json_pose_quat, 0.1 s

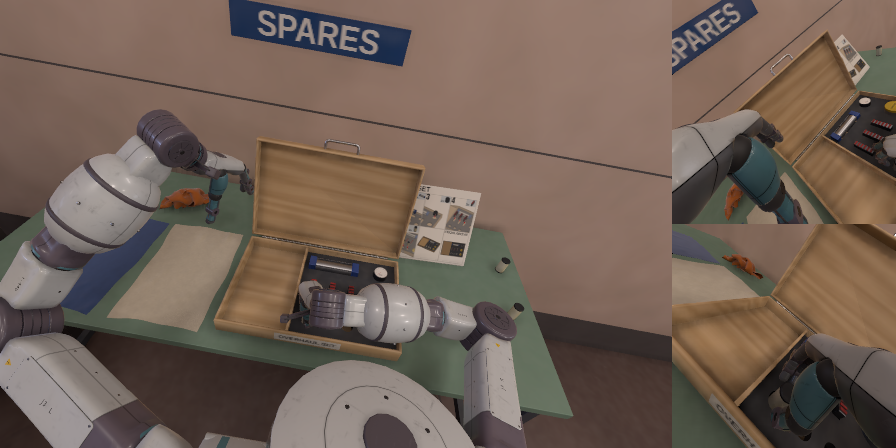R 595 139 65, 3 2 -100, 96 26 3, 45, tips 21 25 153, 30 90 154, 6 90 155. L 680 378 382, 1 0 -100, -94 33 -1, 119, tips 21 14 152, 30 -130 154, 6 -130 154. Base. Camera 62 102 928, 74 0 -67, 11 -98 13
{"right": {"position": [0.595, 0.139, 0.065], "rotation": [0.006, 0.606, 0.795, 0.016], "gripper": 0.045, "thumb": [0.021, 0.025, 0.153], "index": [0.030, 0.090, 0.154], "middle": [0.006, 0.090, 0.155]}, "left": {"position": [0.680, 0.378, 0.382], "rotation": [0.002, -0.577, 0.817, -0.003], "gripper": 0.119, "thumb": [0.021, 0.014, 0.152], "index": [0.030, -0.130, 0.154], "middle": [0.006, -0.130, 0.154]}, "base": [0.000, 0.000, 0.000]}

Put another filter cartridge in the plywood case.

{"right": {"position": [0.594, 0.140, 0.079], "rotation": [0.004, 0.606, 0.795, 0.010], "index": [0.030, 0.091, 0.154], "middle": [0.006, 0.090, 0.154]}, "left": {"thumb": [0.022, 0.014, 0.152]}}
